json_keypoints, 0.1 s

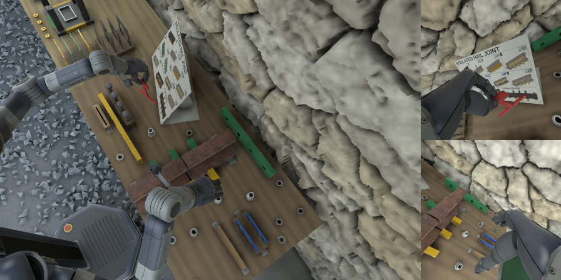R 552 -232 387, 0 0 -100, 100 0 0, 96, tips 15 -12 123, 21 106 124, 4 106 125, -13 107 122, -28 104 102. L 631 316 267, 5 0 -100, -99 -16 -5, 1, tips 17 -37 125, 24 -54 125, 9 -51 125, -10 -43 56, -22 -41 51. Base. Camera 419 -393 1286, 27 30 -91, 83 -56 7
{"right": {"points": [552.5, -231.6, 507.1, 494.2, -231.7, 387.3, 610.2, -231.6, 387.0], "thumb": [14.9, -12.0, 123.1], "index": [21.1, 105.6, 124.2], "middle": [3.9, 106.3, 125.3], "ring": [-12.6, 106.7, 121.6], "little": [-28.2, 104.3, 102.2]}, "left": {"points": [625.2, 316.1, 386.5, 620.9, 314.7, 266.2, 641.2, 318.1, 267.2], "thumb": [16.7, -37.2, 124.5], "index": [23.9, -54.3, 125.2], "middle": [8.6, -51.4, 124.8], "ring": [-10.1, -42.6, 55.7], "little": [-21.8, -41.4, 51.1]}, "base": [0.0, 0.0, 0.000]}

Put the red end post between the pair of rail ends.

{"right": {"points": [552.0, -232.2, 507.2, 493.8, -232.2, 387.3, 609.8, -232.2, 387.1]}, "left": {"points": [612.0, 263.8, 395.1, 612.3, 262.8, 274.7, 632.0, 265.6, 276.3], "thumb": [17.0, -58.7, 116.2], "index": [22.2, -47.0, 122.3], "middle": [4.7, -38.7, 117.1], "ring": [-10.5, -42.1, 56.1], "little": [-21.1, -40.5, 52.0]}}
